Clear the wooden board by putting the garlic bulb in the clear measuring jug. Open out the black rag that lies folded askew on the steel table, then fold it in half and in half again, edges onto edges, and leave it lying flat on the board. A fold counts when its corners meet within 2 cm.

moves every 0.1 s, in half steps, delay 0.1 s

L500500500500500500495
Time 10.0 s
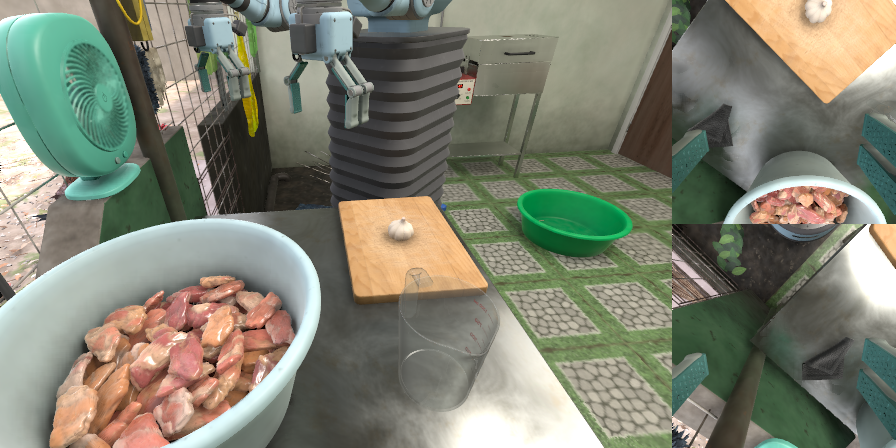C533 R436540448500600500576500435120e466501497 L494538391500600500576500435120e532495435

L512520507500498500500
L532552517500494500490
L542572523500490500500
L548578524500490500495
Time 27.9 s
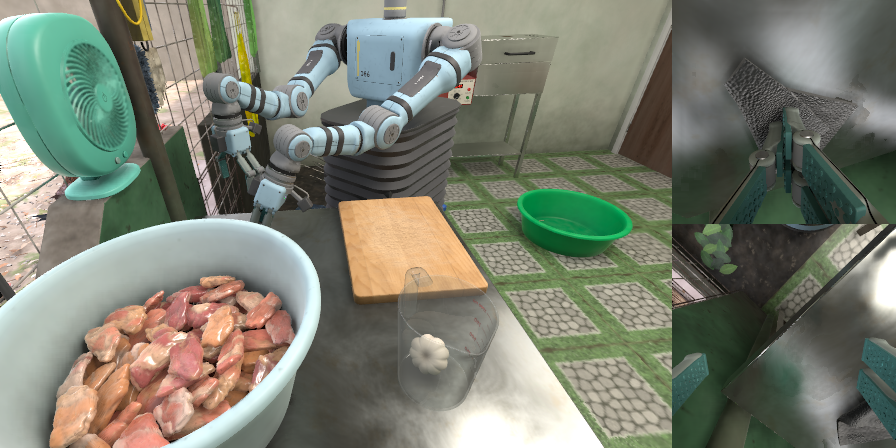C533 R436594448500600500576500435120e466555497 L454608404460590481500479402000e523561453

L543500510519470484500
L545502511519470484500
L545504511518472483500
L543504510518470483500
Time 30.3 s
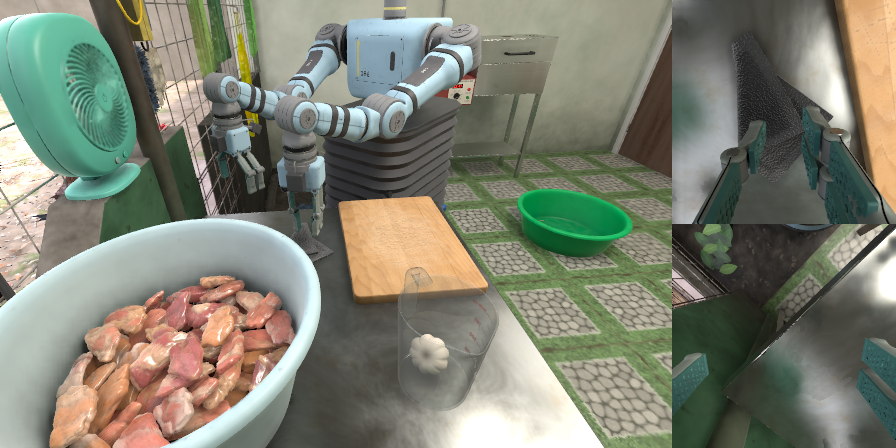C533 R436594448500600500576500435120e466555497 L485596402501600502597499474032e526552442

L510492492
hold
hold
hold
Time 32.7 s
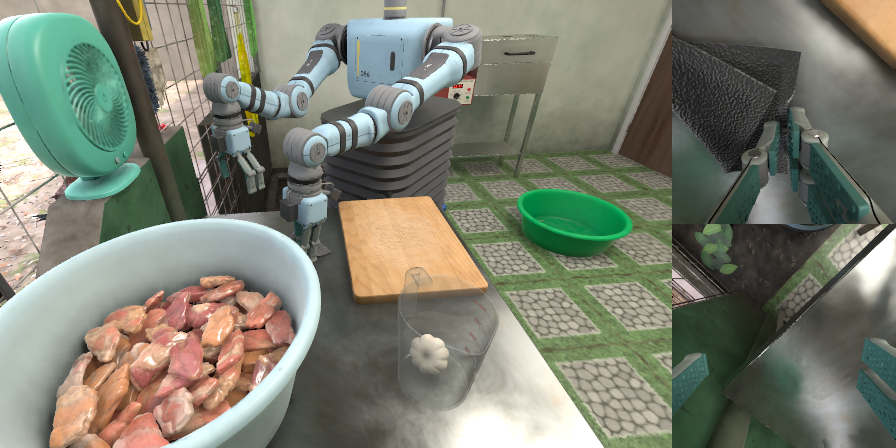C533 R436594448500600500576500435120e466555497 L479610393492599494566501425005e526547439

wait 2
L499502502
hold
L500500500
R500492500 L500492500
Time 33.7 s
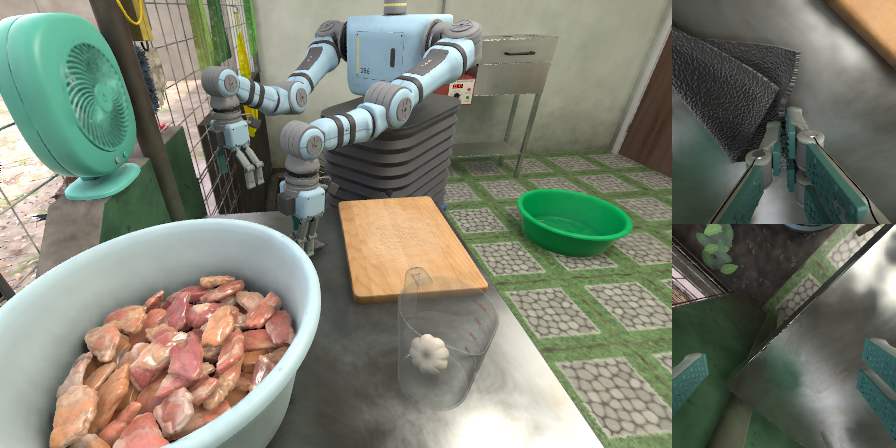C533 R436588448500600500576500435120e466549497 L479605394492599494566501425002e526543440

R500456500e500458500 L500456500e500462500
R500468500e500466500 L500468500e500464500
R500468500e500466500 L500468500e500466500
R500466500e500464500 L500466500e502466501
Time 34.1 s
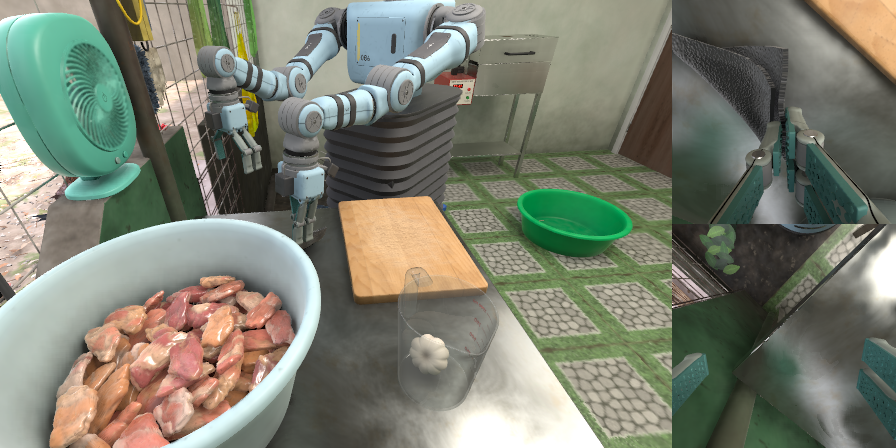C533 R436579448500600500576500435120e465541497 L479596394492599494566501425002e526535440

R500464500e500464500 L500464500e500464500
R502466501e500466500 L500466500e500466500
R502468501e502466501 L500468500e502468501
R500466500e502464501 L500466500e502466501
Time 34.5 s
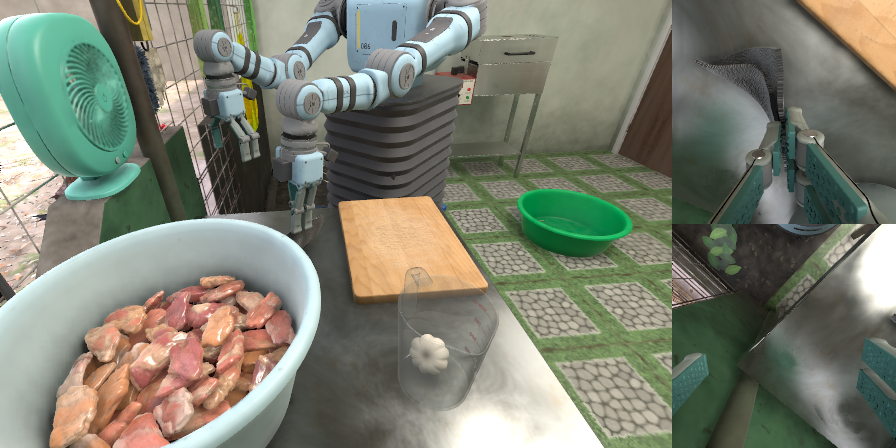C533 R436571448500600500576500435120e466534497 L479587394492599494566501425002e526527440

R500466500e500464500 L500466500e500466500
R499470502e501466503 L499468502e500466500
R499482502e502474504 L499482502e500468500
Re502488501 Le502480501
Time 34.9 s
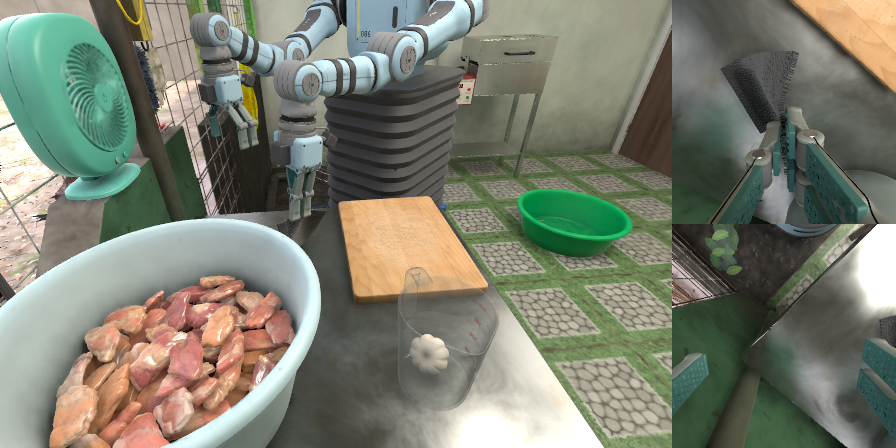C533 R436565448500600500576500435120e466527497 L479581394492599494566501425002e526519440

hold
hold
hold
hold
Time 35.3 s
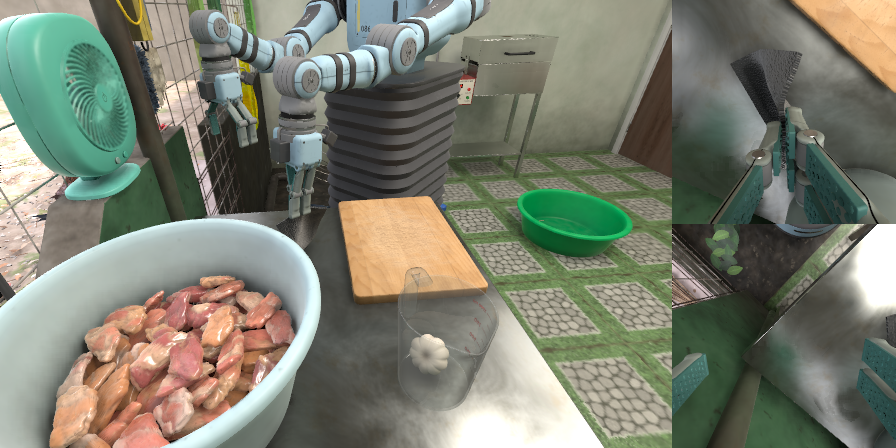C533 R436565448500600500576500435120e466527497 L479581394492599494566501425002e526519440

R502498501 L502498501
hold
hold
hold
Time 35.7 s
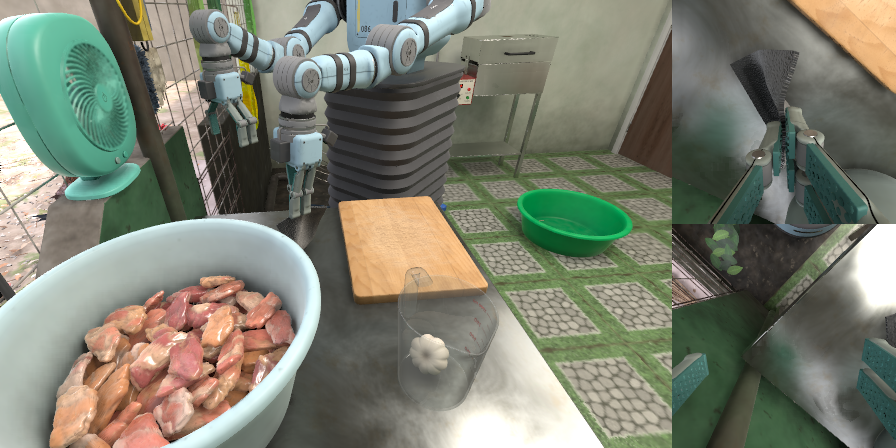C533 R436565449500600500576500435120e466527497 L479581394492599494566501425002e526519440

hold
L518498501503486499500
L536498503505470496500
L545500503506464494500
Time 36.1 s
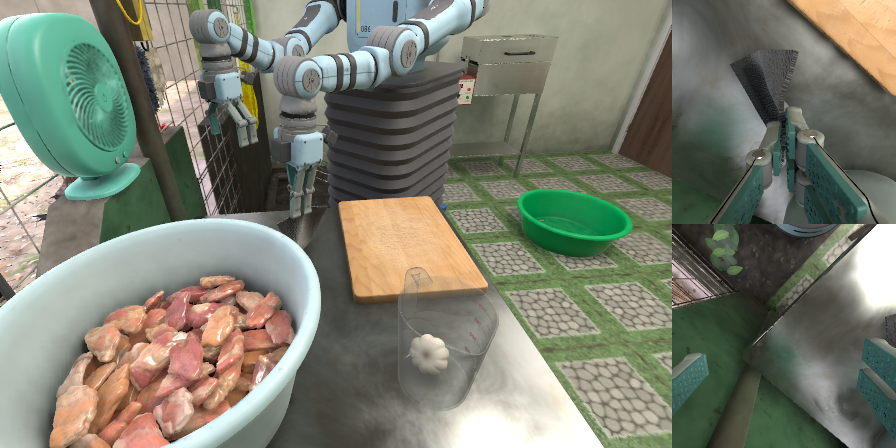C533 R436565448500600500576500435120e466527497 L481581394493600494571501430002e528525440

L546502502508464495500
L550502502508462495500
L555502502508464498500
L562502502509470501500
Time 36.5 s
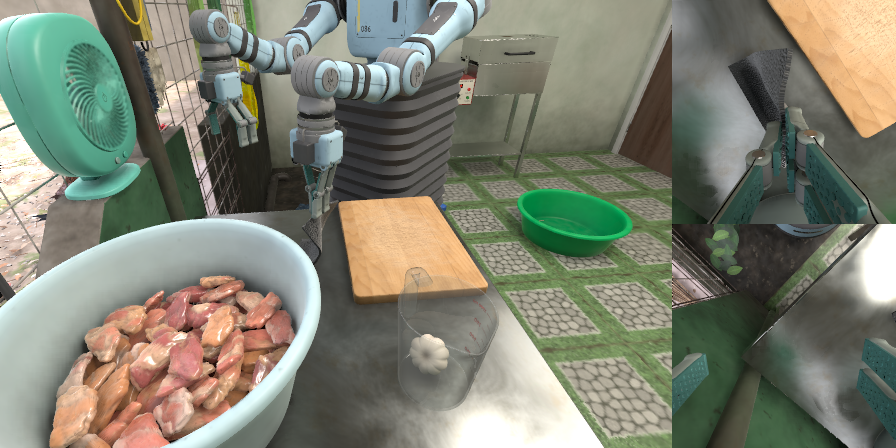C533 R436565448500600500576500435120e466527497 L491581395496600497587502452002e534533441

L569502502509476508500
L573504502510486515500
L572506501509496517500
L573508499507500516500
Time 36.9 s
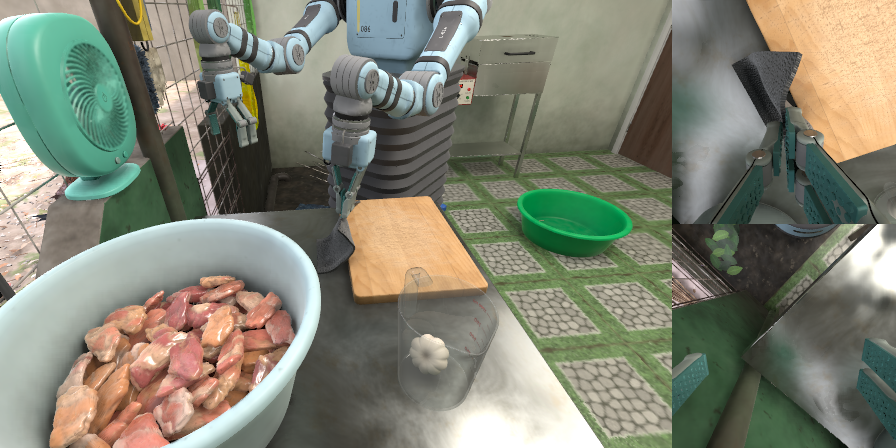C533 R436565448500600500576500435120e466527497 L507582395486599502592514464002e549544439

L569510497504500512500
L568514492502500504500
L565518485500500496500
L561522483498498492500
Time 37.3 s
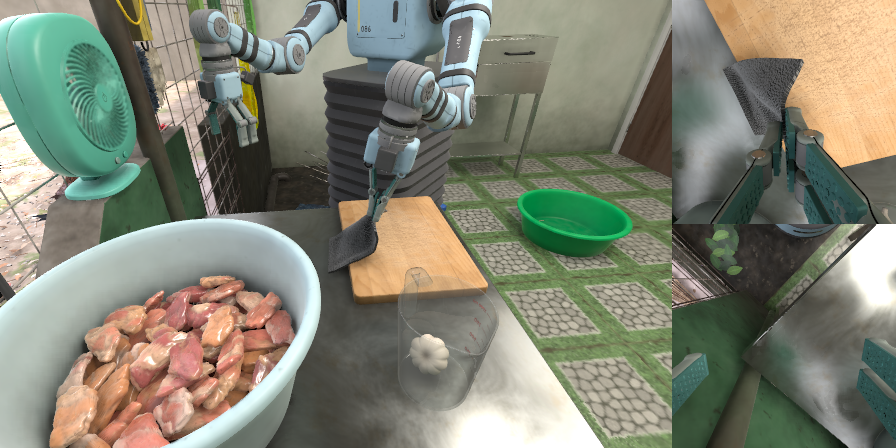C533 R436565448500600500576500435120e466527497 L520584394482598504592518465002e564549438

L559528484496498488500
R500500500 L553532483495500485500
L547538484497500486500
L543540484497500486500
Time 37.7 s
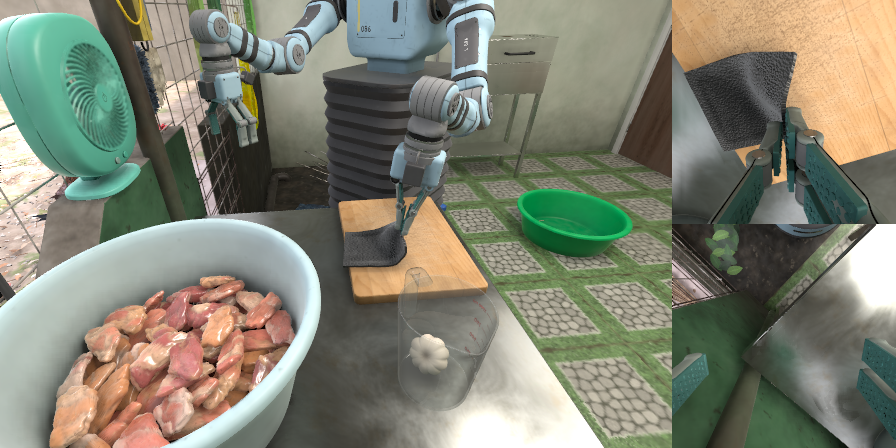C533 R436565448500600500576500435120e466527497 L532591390490599502593510465002e570550438

L543544484497500486500
L544538485497500489500
L544530485498500492500
L545522483
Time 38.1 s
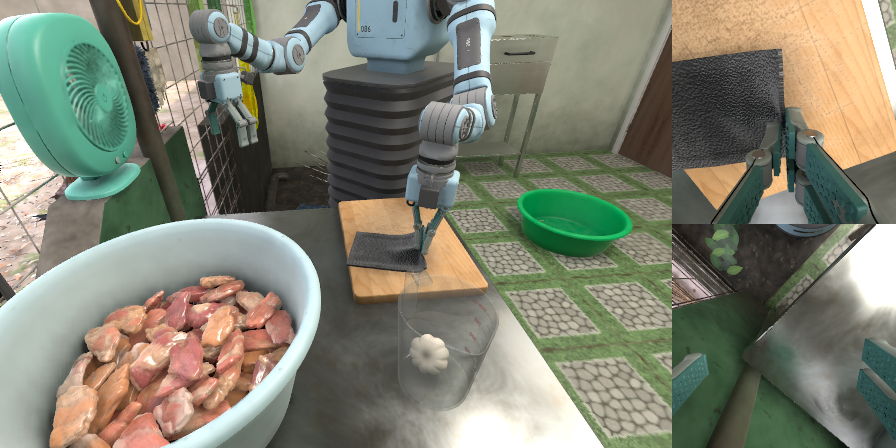C533 R436565448500600500576500435120e466527497 L542600386498600501593502464002e573550438

L543514484499500497523
L524500491498498499500
L505484499497498501528
L486452515495500504500
